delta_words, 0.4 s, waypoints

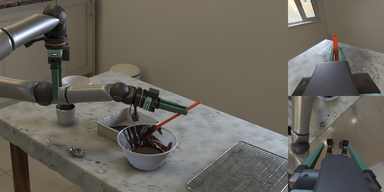R -241 547 1199, 0 100 0, 7 0 -100, 80. L 168 648 1291, 97 21 -9, -9 1 -100, 14. Camera 1628, 2 42 91, 100 -5 0

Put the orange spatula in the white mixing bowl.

R right 0 tipaway 0 L right 1 down 31 near 6 tipaway 0 close 14
